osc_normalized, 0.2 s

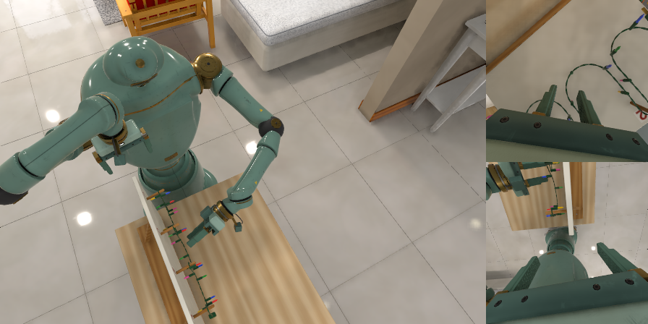R 316 -146 443, 0 0 -100, 0 -100 0, 110. L 536 -111 203, 5 -94 -34, 59 -25 77, 39. Camera 846 -149 1220, -39 29 -88, 57 82 2

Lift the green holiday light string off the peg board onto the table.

[0.000, 0.000, 0.000, 0.000, 0.000, 0.000, -1.00, 0.009, -0.123, -0.044, 0.000, 0.000, 0.000, 0.29]
